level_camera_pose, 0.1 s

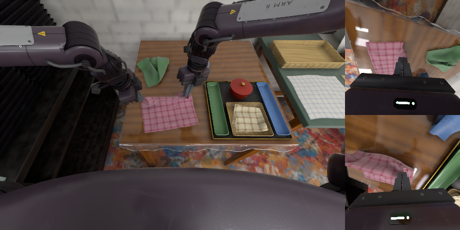R 62 458 372, -16 98 -10, 89 19 41, 2. L -132 451 340, 22 95 22, -18 -18 97, 2. Base. Head 0 60. Camera 1249, 0 87 50, 100 0 0
R516615343484598490589519541002 L467613335522595522482482597002 B500500500 E500500

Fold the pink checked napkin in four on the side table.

R516616340484598493589518541004 L468614332520594528481476595003
